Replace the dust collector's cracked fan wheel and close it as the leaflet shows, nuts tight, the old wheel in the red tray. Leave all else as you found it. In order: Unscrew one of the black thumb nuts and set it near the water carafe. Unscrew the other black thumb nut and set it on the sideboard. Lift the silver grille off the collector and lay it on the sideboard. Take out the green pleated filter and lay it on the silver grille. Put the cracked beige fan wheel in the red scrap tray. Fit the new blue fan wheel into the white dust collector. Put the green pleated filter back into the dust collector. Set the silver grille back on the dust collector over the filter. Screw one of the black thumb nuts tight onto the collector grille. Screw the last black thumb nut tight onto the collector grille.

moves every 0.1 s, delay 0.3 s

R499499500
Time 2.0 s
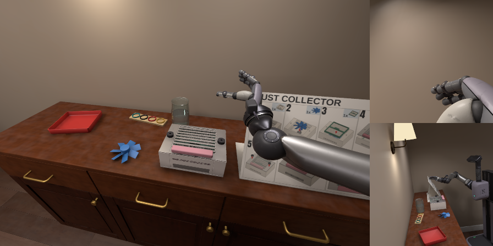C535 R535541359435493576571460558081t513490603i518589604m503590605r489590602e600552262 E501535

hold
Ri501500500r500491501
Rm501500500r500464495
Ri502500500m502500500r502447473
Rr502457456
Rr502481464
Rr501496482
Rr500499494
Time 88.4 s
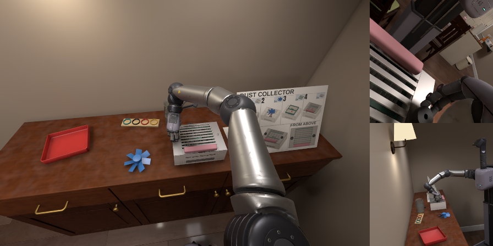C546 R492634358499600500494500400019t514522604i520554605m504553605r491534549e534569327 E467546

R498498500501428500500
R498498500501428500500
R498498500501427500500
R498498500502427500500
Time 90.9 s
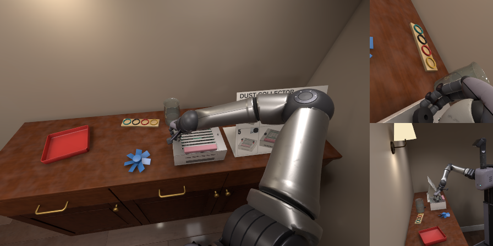C546 R492634359500600500449500586022t511520604i521554605m505555605r491537547e567556315 E467546

R498499500501569499500r500499504
R498498500501571499500r500499504
R499499499501571500500i500501500r500499504
R500499498501571500500r500499503
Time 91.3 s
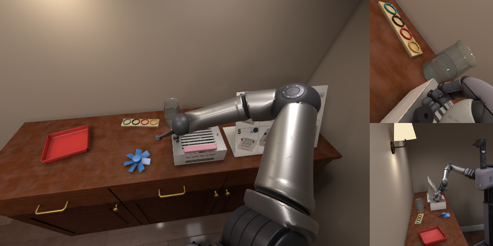C546 R492634359500600499501501600033t512516604i520561605m505562605r491536550e553552320 E467546

R500499498500571500500r500499502
R499499498500571499500
R499500498500571499500
R499500498500571499500
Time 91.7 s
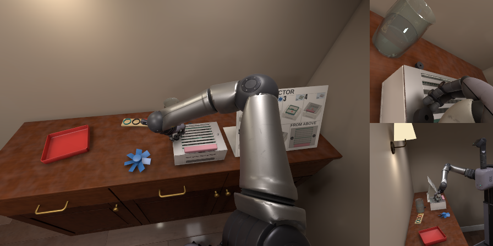C546 R492633359499600500569501572033t512516604i520562605m505562605r491534554e539552323 E467546

R499499498500570500500
R499499499500570500500
R499499499500570500500
R500499499500571500500
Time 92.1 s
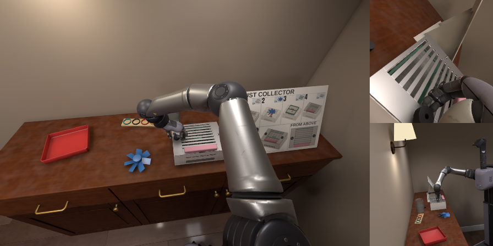C546 R492634359500600500599500483034t512516604i520563605m505562605r491534555e525560325 E467546

R500499499500571500500
R501499499500570500500
R501499499500570500500
R500498498500571500500
